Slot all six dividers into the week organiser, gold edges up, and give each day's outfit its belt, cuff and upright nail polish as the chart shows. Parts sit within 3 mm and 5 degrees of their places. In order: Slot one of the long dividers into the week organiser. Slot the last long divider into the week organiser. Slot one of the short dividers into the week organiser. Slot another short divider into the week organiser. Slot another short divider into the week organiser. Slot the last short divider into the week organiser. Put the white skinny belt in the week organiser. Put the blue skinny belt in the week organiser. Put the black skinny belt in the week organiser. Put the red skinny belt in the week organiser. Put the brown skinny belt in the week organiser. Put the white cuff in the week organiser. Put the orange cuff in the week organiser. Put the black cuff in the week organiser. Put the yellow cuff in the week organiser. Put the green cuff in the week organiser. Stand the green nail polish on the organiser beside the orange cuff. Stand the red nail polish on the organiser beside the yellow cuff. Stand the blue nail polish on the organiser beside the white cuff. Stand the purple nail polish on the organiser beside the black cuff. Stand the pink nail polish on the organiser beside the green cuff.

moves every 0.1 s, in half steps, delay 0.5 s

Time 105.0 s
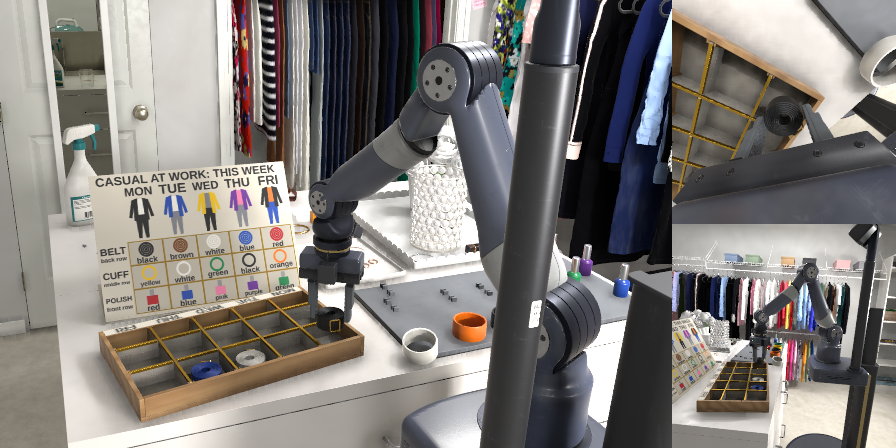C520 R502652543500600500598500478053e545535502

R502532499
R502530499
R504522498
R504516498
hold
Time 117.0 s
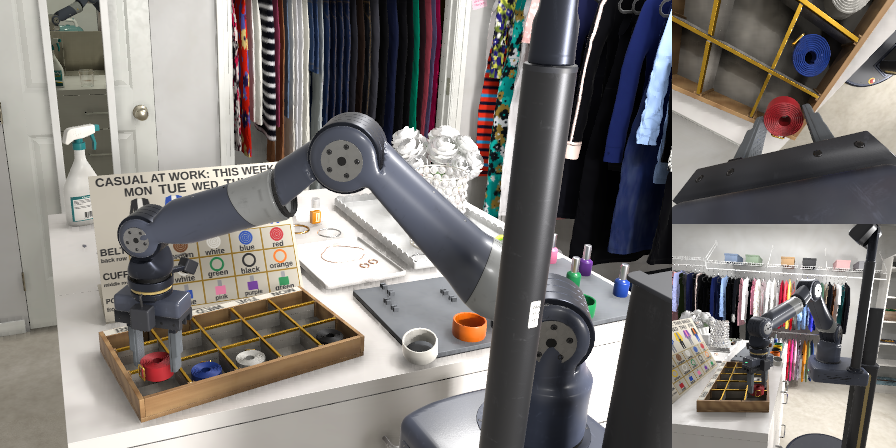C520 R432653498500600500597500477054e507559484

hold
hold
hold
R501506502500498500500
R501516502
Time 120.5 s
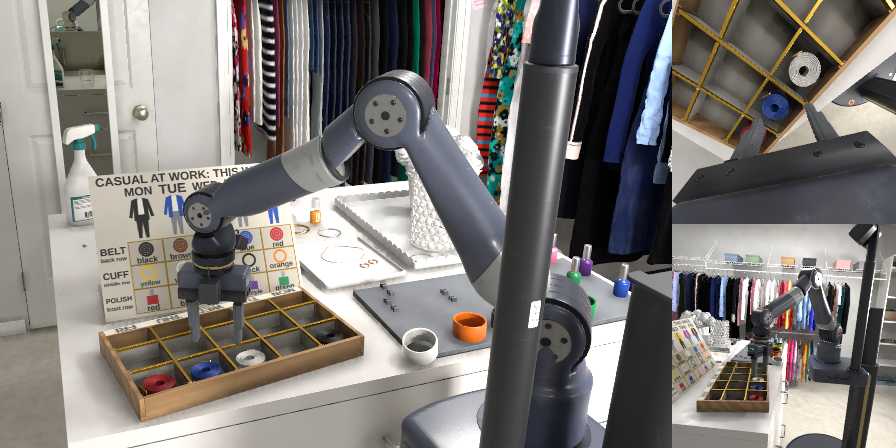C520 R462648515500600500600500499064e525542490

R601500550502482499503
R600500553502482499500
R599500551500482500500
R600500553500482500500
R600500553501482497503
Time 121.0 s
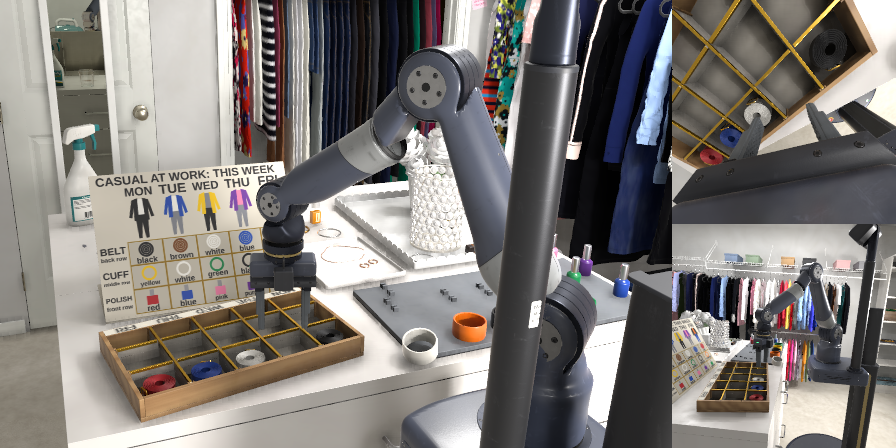C520 R486648528500600499599500514064e540535494

R599500551501482497500
R600500553500482500500
R599500551500482500500
R600500553501482497500
R600500553501482497500
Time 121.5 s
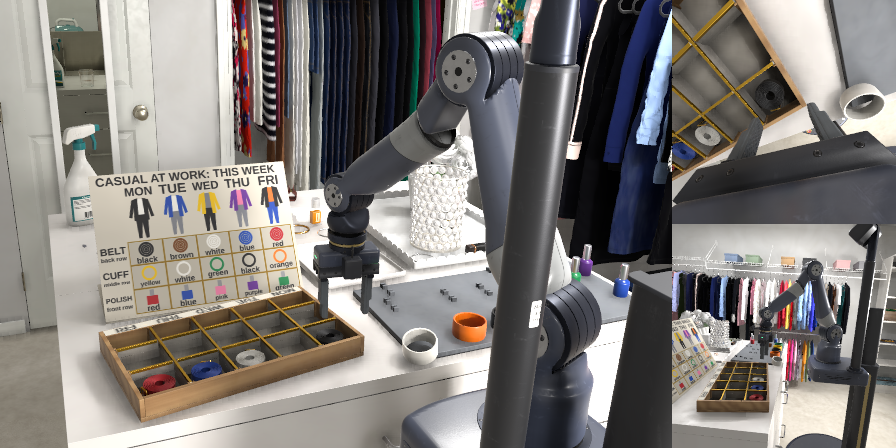C520 R516649544500600500595500533070e553531498

R600502553500482500503
R600502553500482500500
R600502553501482497500
R598500554501482497500
R598502554500482500500
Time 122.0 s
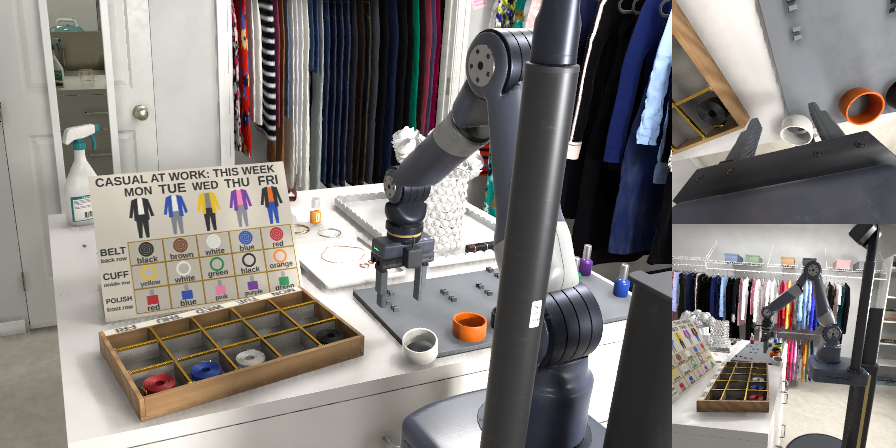C520 R542649558500600500588500548070e564530503

R601502554500482500500
R600502553501482497500
R598500554501482497500
R597500552502482499500
R600502553500482500500
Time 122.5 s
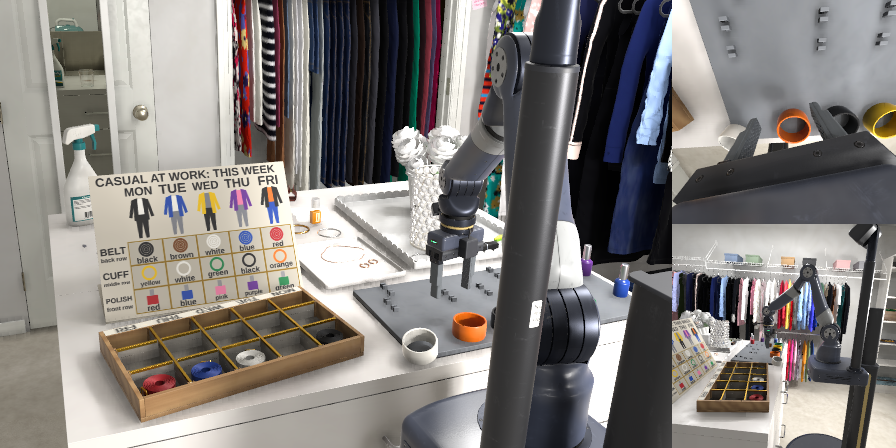C520 R566649571499600499579501561073e574532511

R598502554500482500500
R598502554502482499500
R599502551502482499500
R595504548499484498500
R587508545499484498500
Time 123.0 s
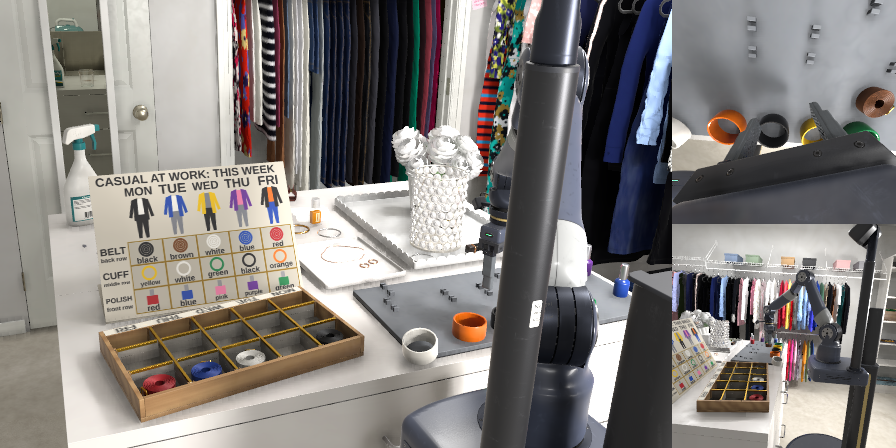C520 R593650585500600499567501574073e585538521

R564514534502488499500
R540516519502492499500
R517510508
hold
hold
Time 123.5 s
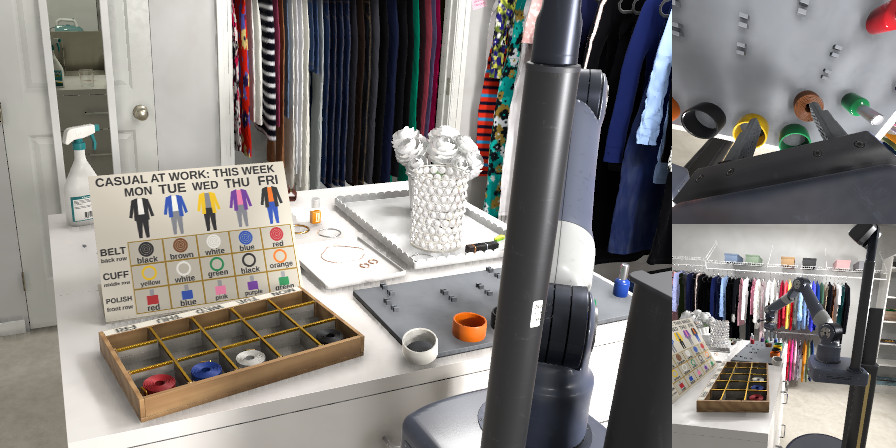C520 R621651600500600499553501585073e597549531

R499498498
hold
hold
R498498496
R496498497
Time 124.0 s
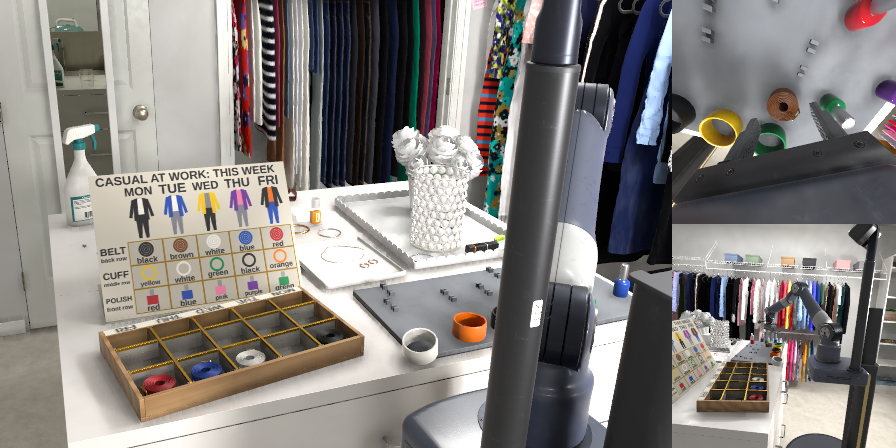C520 R625653602500600500551500586073e600552534

hold
hold
hold
R499520498500494500500
R500540500500488500500
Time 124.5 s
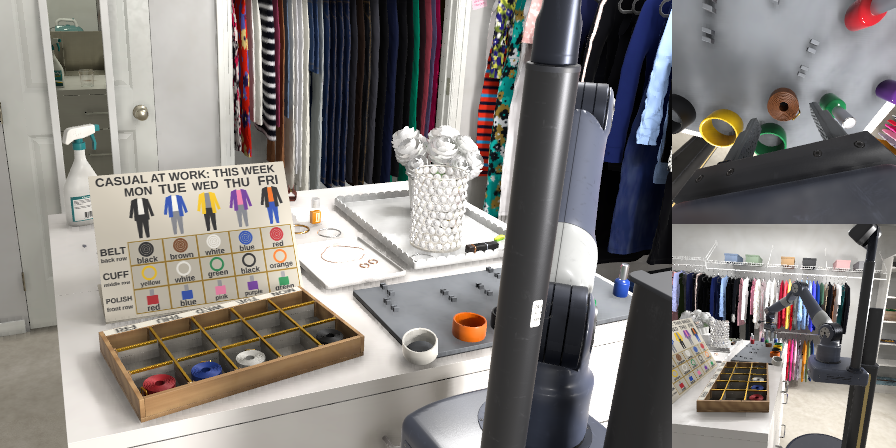C520 R624653602500600500551500586073e600552534

R500540500
R499528498
R499518498
R499514498
R499508498
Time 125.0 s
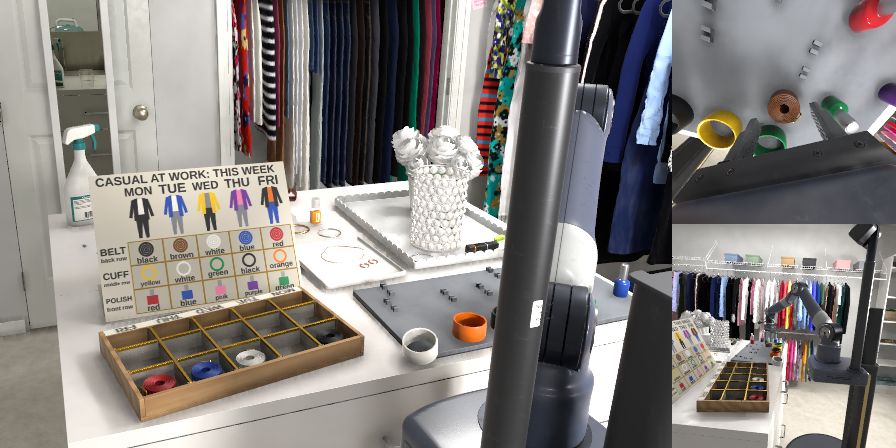C520 R624658602500600500547500588073e601554535

hold
hold
R500498500502500499460
R500498500500500500460
R499498498500500500460
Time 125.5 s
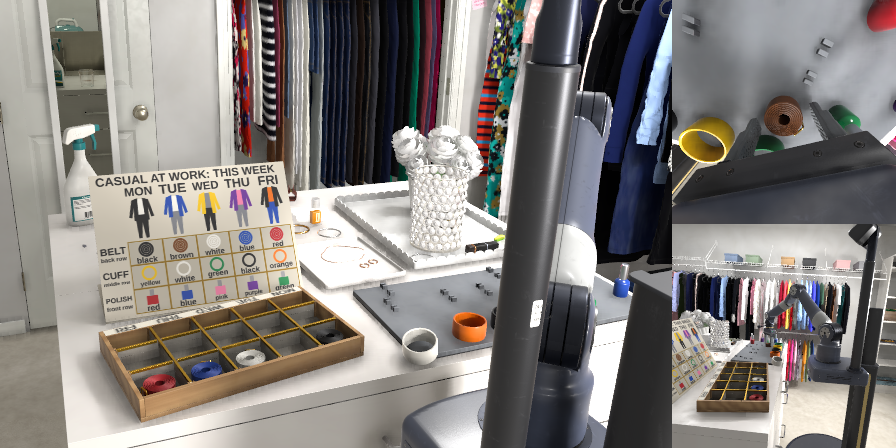C520 R624663602500600499547500588073e601557537

R499498498501500502460
R501498497500500500460
R501498497500500500490
R499498498500500500490
R499498498500500500490
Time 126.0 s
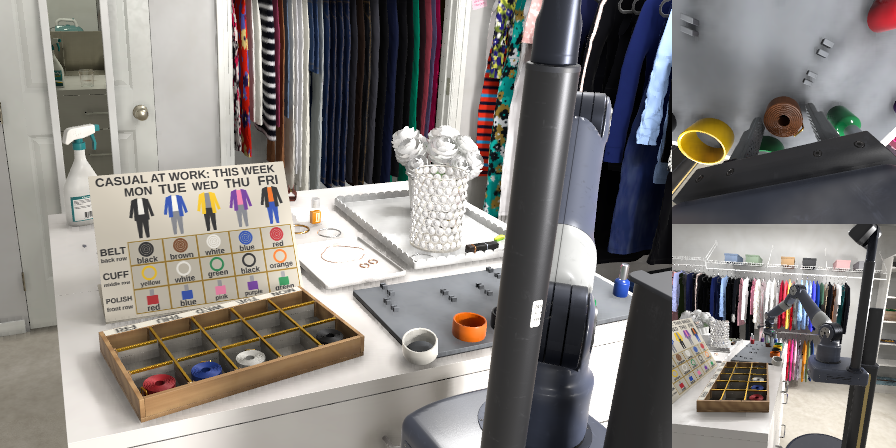C520 R624663602500600500547500588055e601557537

hold
hold
hold
hold
R500478500
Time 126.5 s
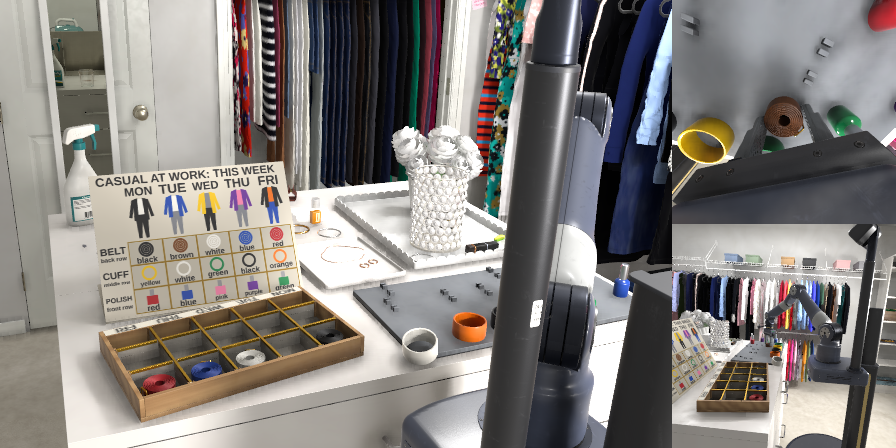C520 R624663602500600500547500588053e601557537

R499456498
R493444494502502499500
R482444491500508500500
R456456476500514500500
R429472462500520500500
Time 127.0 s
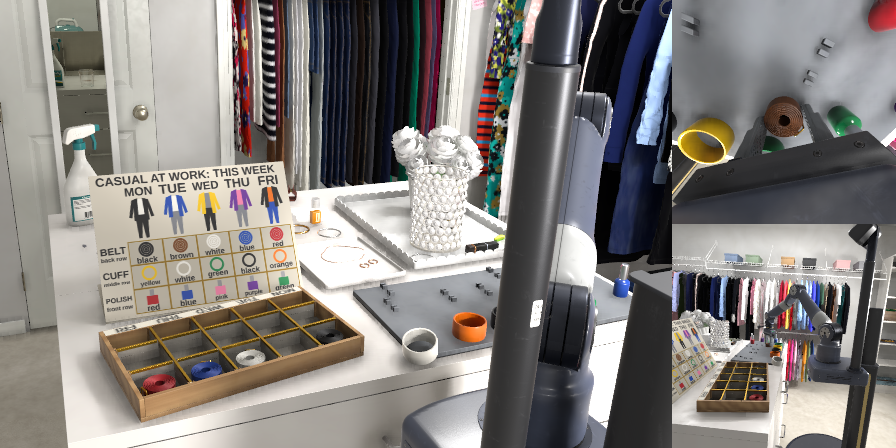C520 R624662602500600500547500588053e601556537

R413486455500522500500
R405494452500524500500
R404498450500526500500
R403498448498526501500
R404498450499526503500
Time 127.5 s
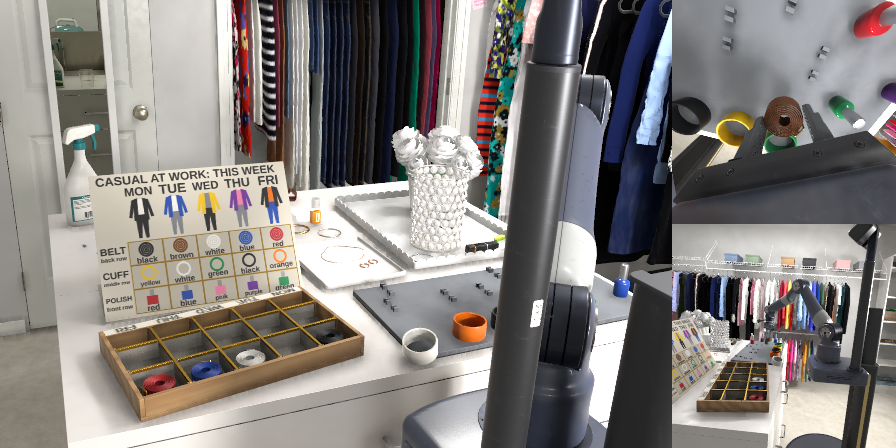C520 R615650597500600500555499583053e595546529

R404498450501524502500
R404498450500524500500
R401498449500526500500
R404498450498526501500
R405498452499526503500
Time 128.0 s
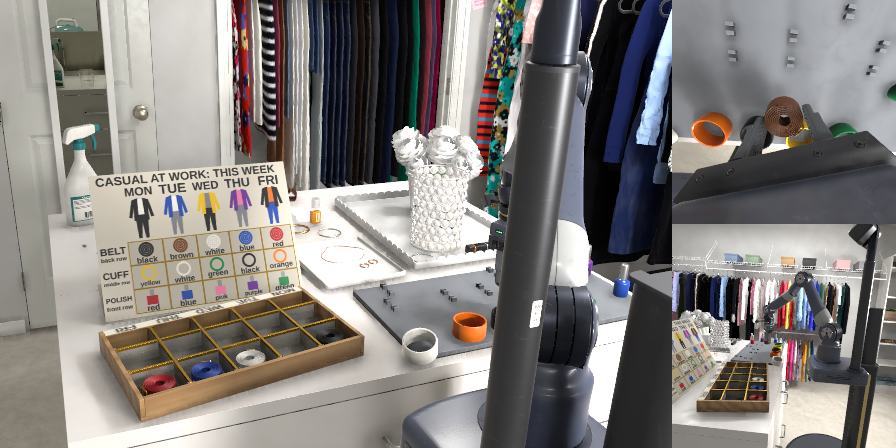C520 R589649584500600500574500568053e583537520

R405500452501524502500
R404500450500524500500
R404500450500526500500
R405498452501526502500
R405498452499526503500
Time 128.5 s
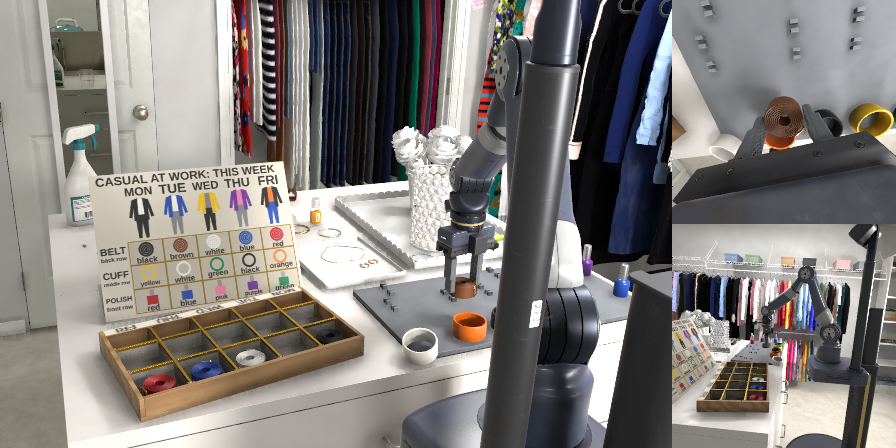C520 R562649571500600500588500548053e572533511

R402500451498526501500
R402500451500526500500
R405500452501524502500
R405500452499524503500
R405500452499526503500
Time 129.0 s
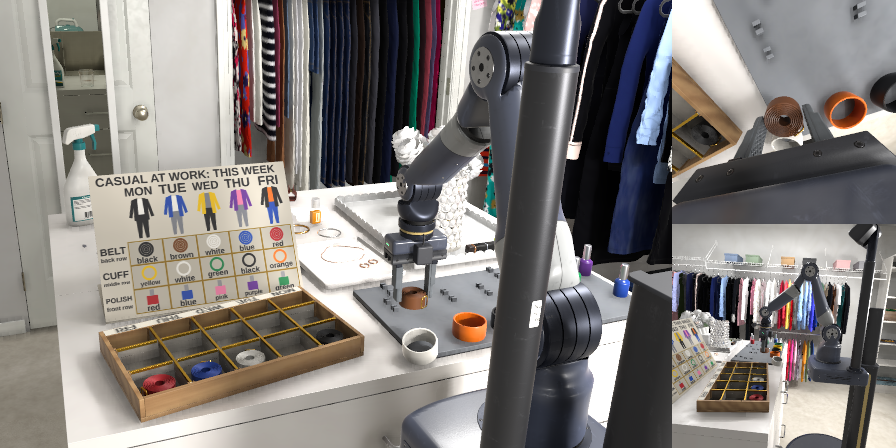C520 R533649556501600500597499523053e562531504

R402498451500526500500
R403500453500526500500
R408504455499524503500
R416506458499522503500
R439510469501518502500
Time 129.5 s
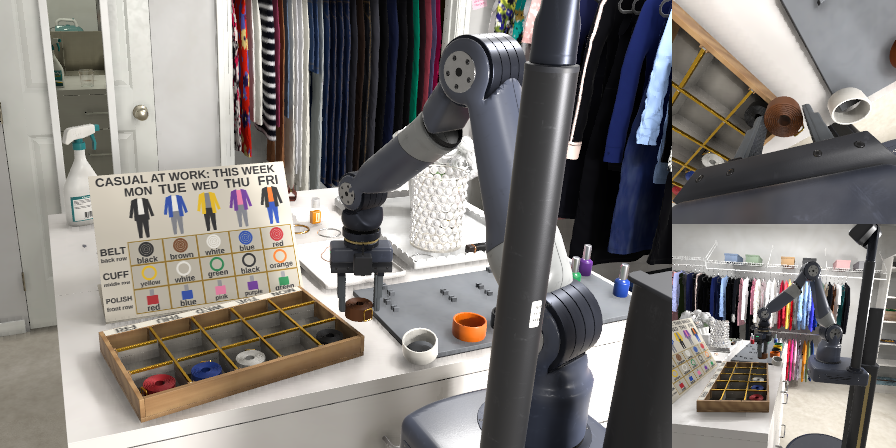C520 R510650544500600500600500502053e550532500

R462516480500512500500
R483510492
hold
R502498499
hold
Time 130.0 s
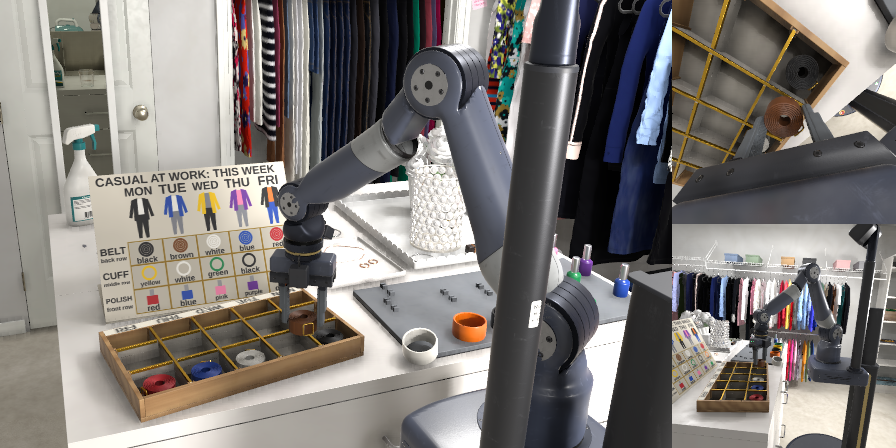C520 R486651533501600500598500481053e538537497

hold
hold
R505498502
R507498501501502502500
hold
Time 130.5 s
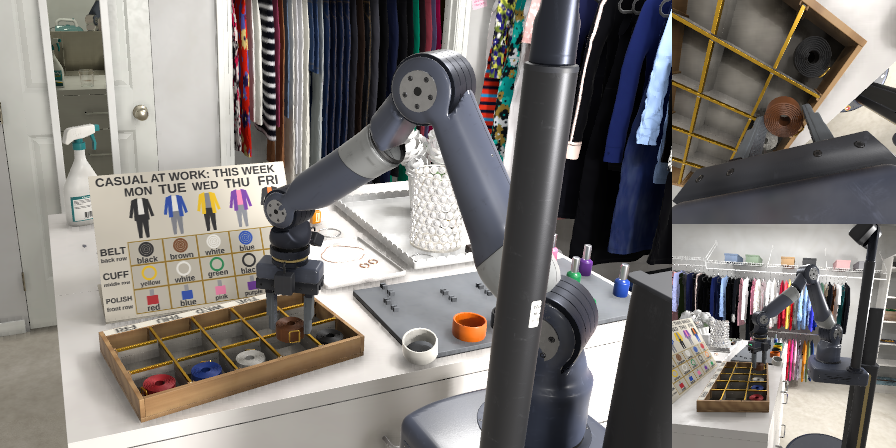C520 R484653531501600500598499479053e536538497

R503498501500500500500
hold
hold
R502508499
R502518499
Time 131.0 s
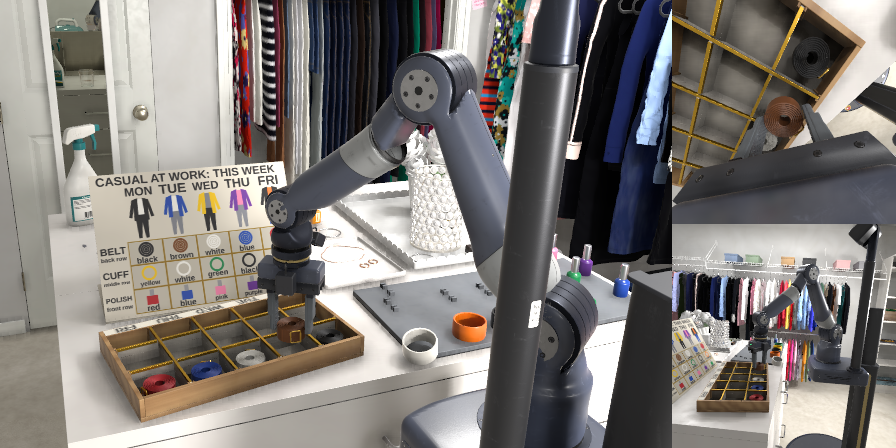C520 R485653532500600500598500478053e536538497

R502528499
R502532499
R502532499
R504528498
R502522499
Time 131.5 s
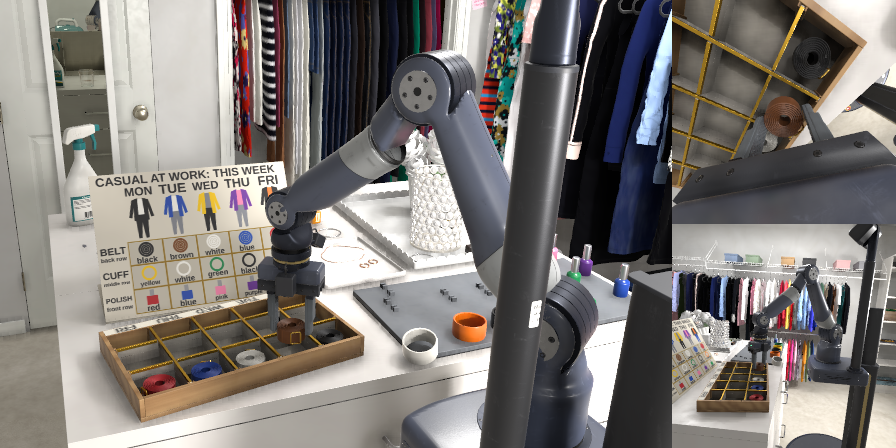C520 R484656532500600500598500478053e535539498

R504516500
R503508501
hold
R502498499
hold
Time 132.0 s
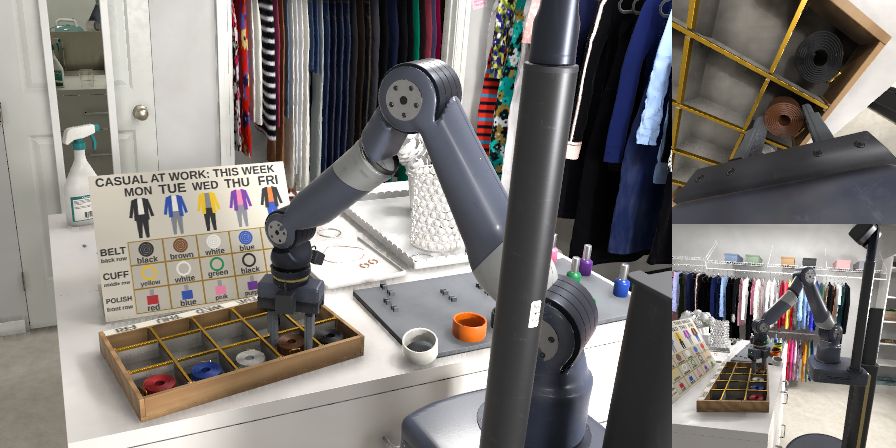C520 R484664532500600500598500478053e531542501

R504498498500500500510
R502498499500500500508
hold
hold
hold
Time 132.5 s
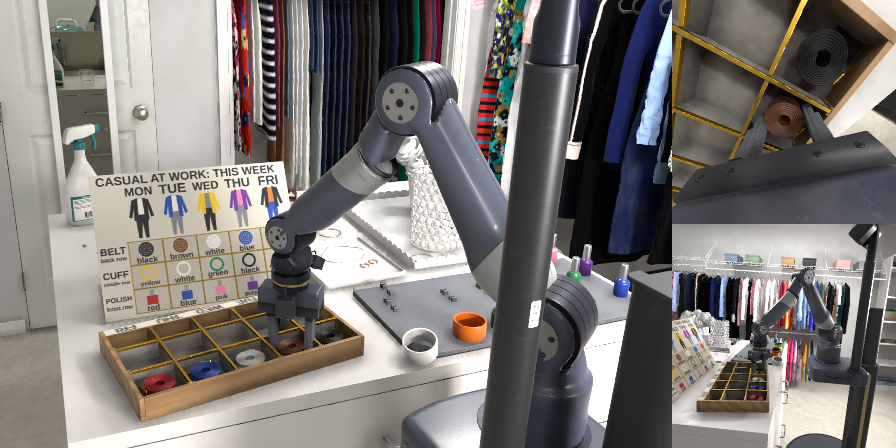C520 R484664532500600500598500478053e531543501

hold
R503478501
R503456501
R504440500
R511436499502500499500
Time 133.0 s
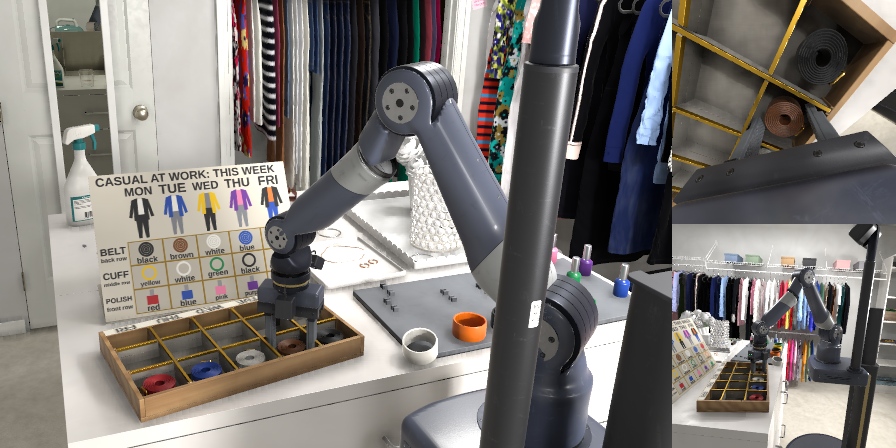C520 R484664532500600500598500478061e530543501

R535446504505500497500
R565464507509500496500
R593482510511500495500
R607494512513500494506
R612502512513500494500
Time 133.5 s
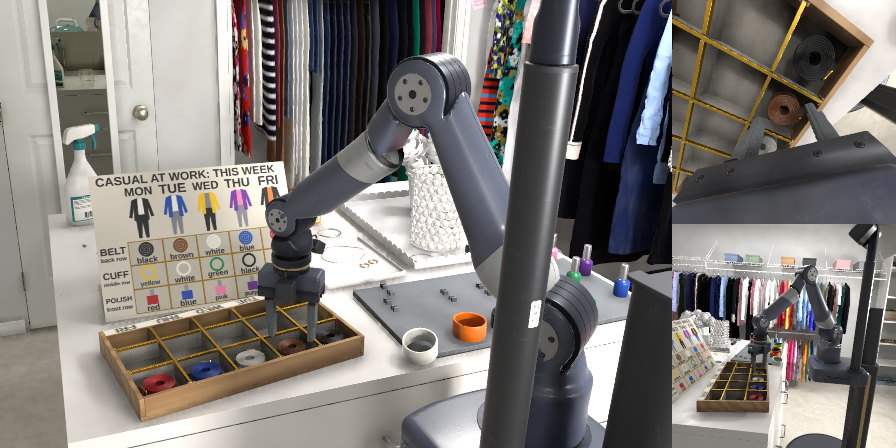C520 R486651532501600501598500478061e536538497

R612504512514500493511
R613504511514500493500
R612504512513500494505
R607508512512500492500
R597512510512500492500
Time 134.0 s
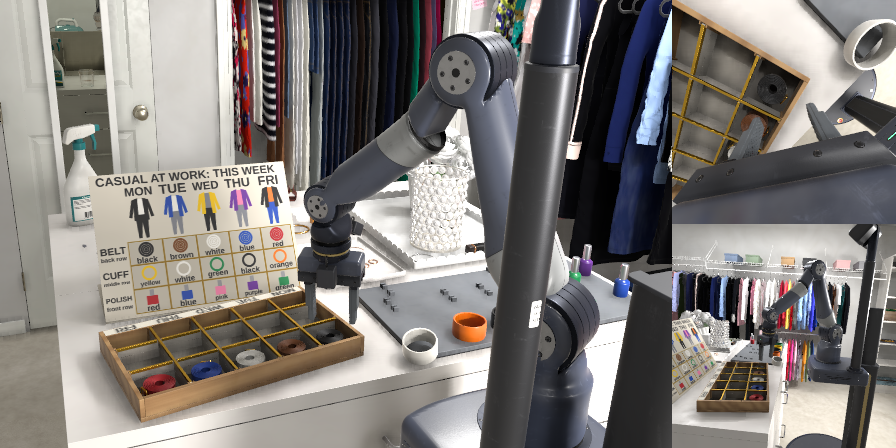C520 R509649534505599511598498478067e551530492

R572516508511500495500
R545516506507500497500
R523512502
hold
hold
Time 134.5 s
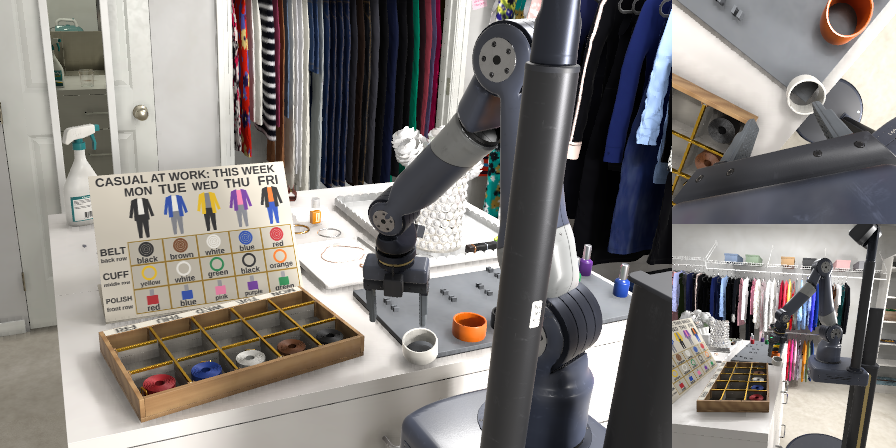C520 R538651537510597522597495478080e563526488

hold
hold
hold
R501500502
hold
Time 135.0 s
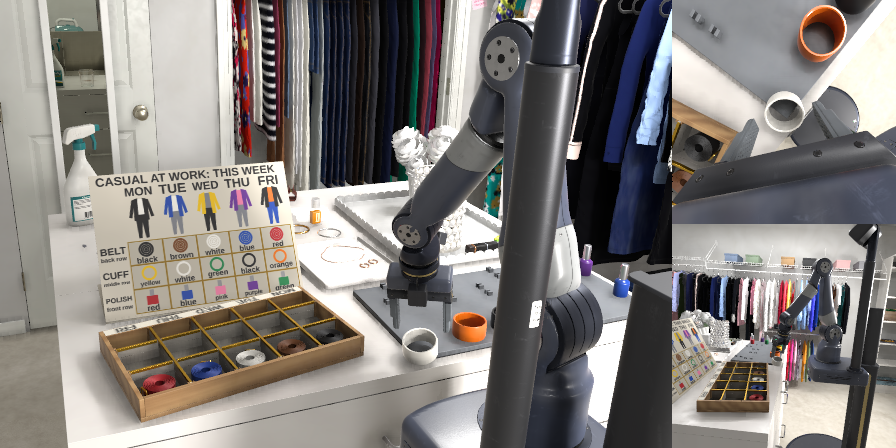C520 R544653538512596526597494477080e564526488

R500500500
hold
hold
R499518494
R497536488
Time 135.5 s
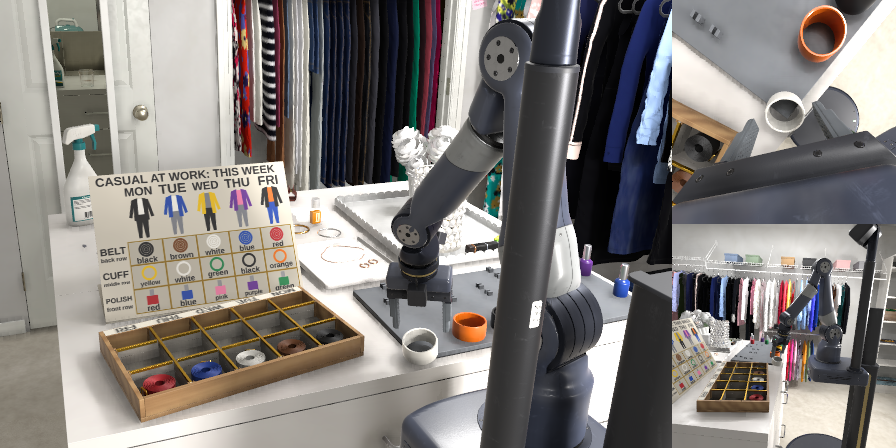C520 R544654538512596526597494477080e564526489

R499536494
R503526501
R504520505
R504516505
hold
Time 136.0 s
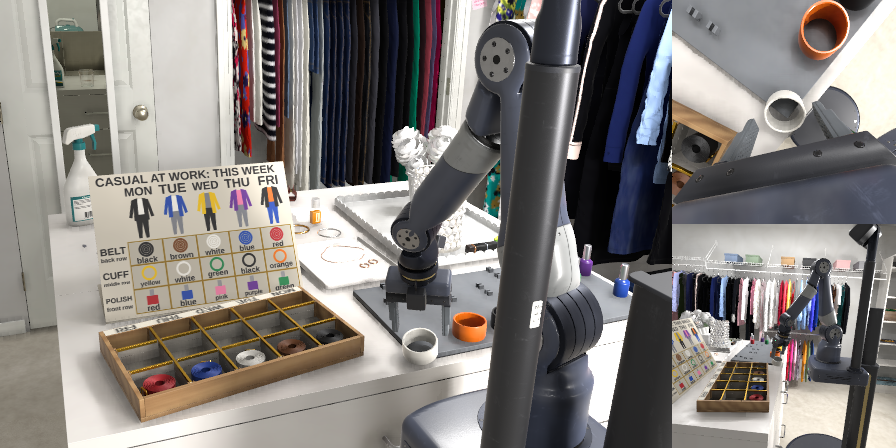C520 R543657537512596526597494477080e561527492

R502502499
hold
R502500499500500500460
R500498500500500500460
R500498500500500500460
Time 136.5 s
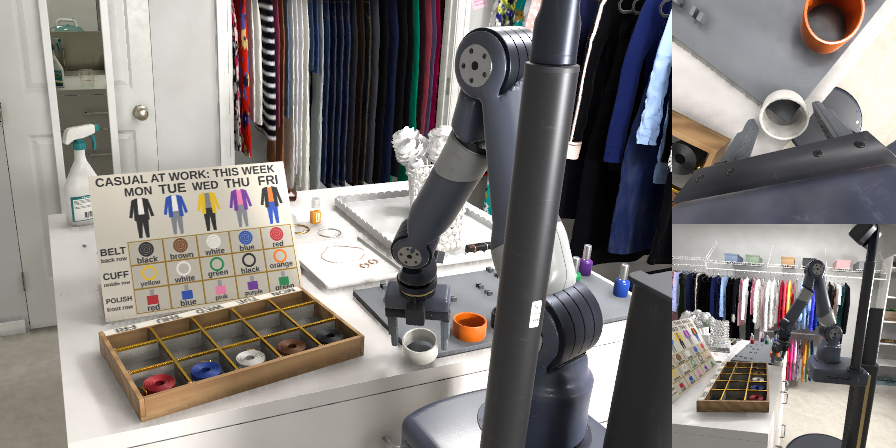C520 R544663538512596526597494477080e557529497

R503500501500500500460
R503500501500500500490
R502500499500500500490
R502500499500500500490
hold
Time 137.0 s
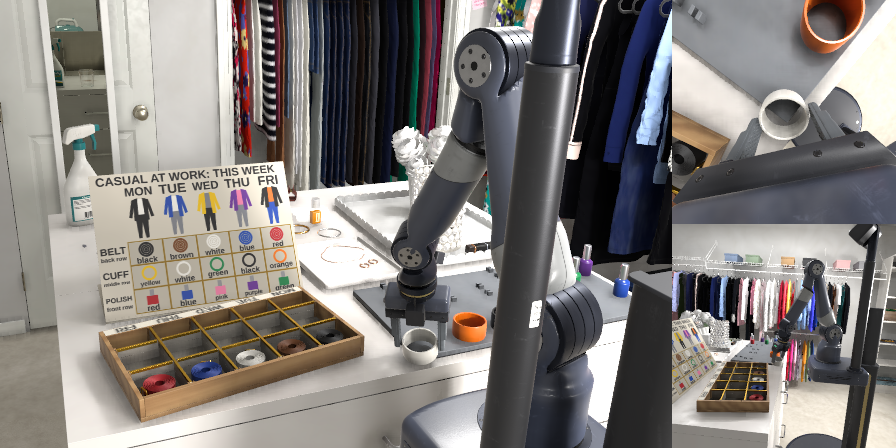C520 R543663538512596526597494477064e557529497

hold
hold
hold
R502480499
R500460500
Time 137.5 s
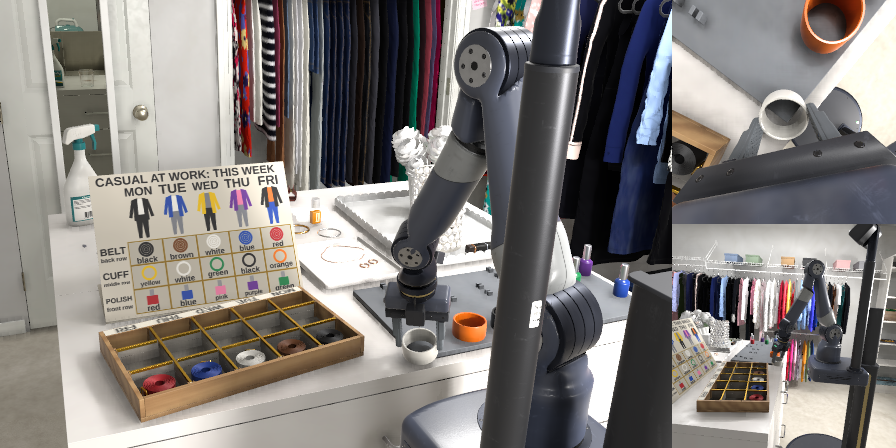C520 R544663538512596526597494477064e557529497

R496446502498500501500
R488442503
R461454507495500503500
R431470513493500503500
R408486516491500504500
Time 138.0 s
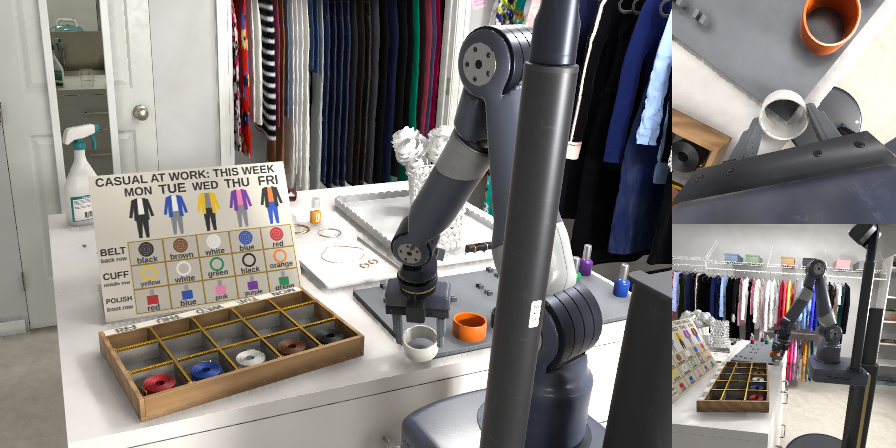C520 R543657538512596525597494477064e560527493

R398494517489500505500
R398500517487500506500
R398502517490500507500
R398502517490500507500
R395500516490500507500
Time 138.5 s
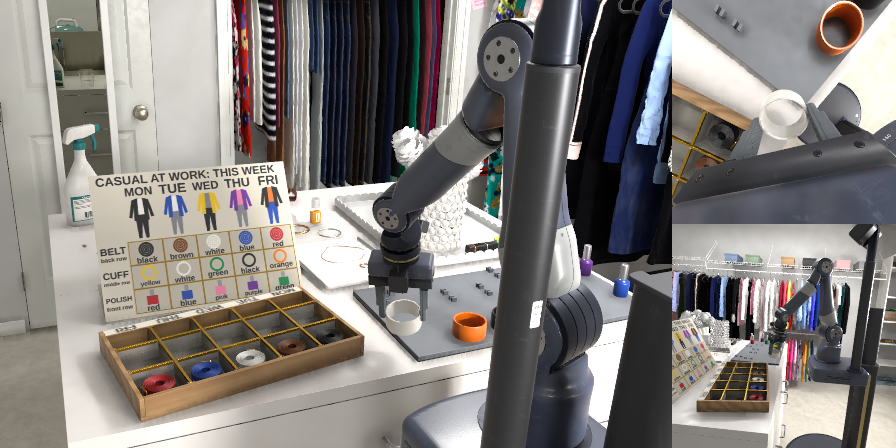C520 R530648540510597520597495478064e560526489

R398500517490500507500
R398502517490500507500
R401504515489500505500
R410506516489500505500
R434512511494500505500
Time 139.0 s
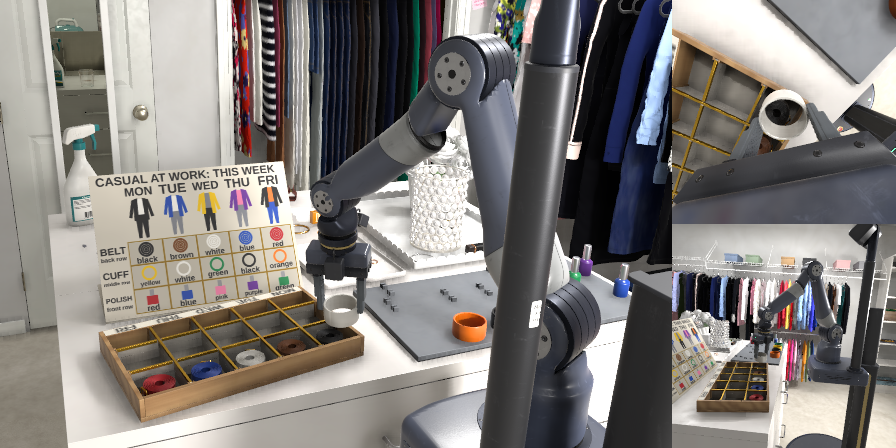C520 R501648545505599510597497478064e545534498

R460516505495500504500
R484510503
hold
hold
hold
